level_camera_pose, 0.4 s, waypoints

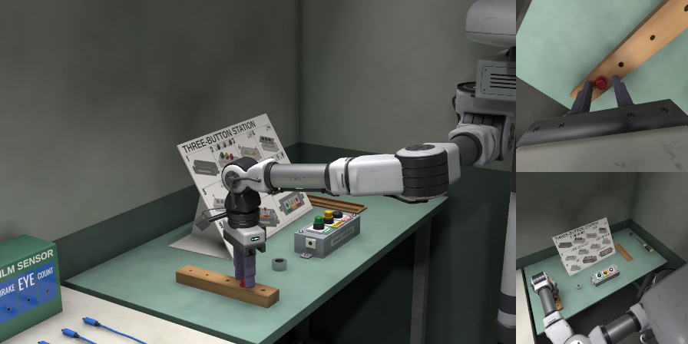R -37 632 1393, 1 100 0, -43 0 90, 37. Camera 675, 0 28 96, 100 1 0
R491658598501600500457500590037

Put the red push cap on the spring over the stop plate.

R491658598501600500457500590014
